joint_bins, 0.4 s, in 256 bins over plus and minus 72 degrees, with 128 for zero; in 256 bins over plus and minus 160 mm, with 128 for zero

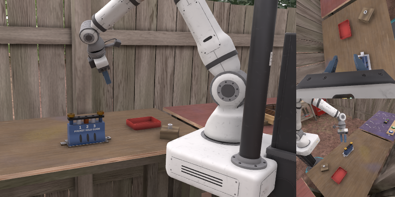R joints -17 25 102 -42 59 -17, 603 33 277, 19 -54 -82, -80 40 -45, 50. Torso joints 554. Base. Camera -348 886 469, 63 -75 -21, -76 -65 3

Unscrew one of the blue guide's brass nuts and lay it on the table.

134 132 122 146 127 138 115 128 128 128 128
